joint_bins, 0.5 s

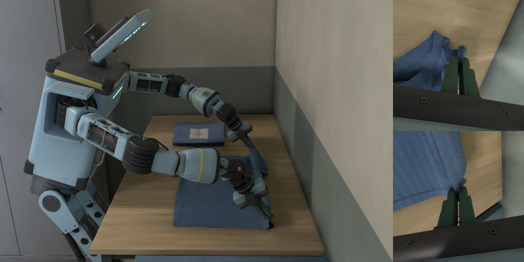R joints 96 41 -95 65 65 -43 -53, 700 -353 59, 56 0 -83, 83 -2 56, 4. L joints 97 33 -97 69 57 -47 -39, 702 250 59, 57 -1 -82, 82 -2 57, 5. Torso joints 458. Base. Camera 529 -1630 831, -4 94 -34, 100 3 -3

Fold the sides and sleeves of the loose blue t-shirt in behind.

124 126 129 124 125 133 130 0 125 125 128 122 128 132 126 0 128 128 128 128
